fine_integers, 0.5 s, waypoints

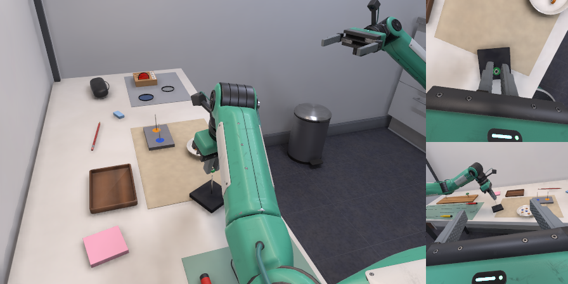R 483 -341 297, 48 88 -7, 88 -48 -4, 110. L 667 106 98, 29 -18 -94, -52 -85 0, 14. Camera 394 656 560, 37 -75 -54, -89 -46 2
48254,-34117,29746,-16411,-9312,-14948,11000,66665,10569,9840,28906,-8174,5054,1369

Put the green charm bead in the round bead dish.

48258,-34114,29746,-16414,-9328,-14954,11000,75548,-7172,8280,25844,-13575,4964,1256
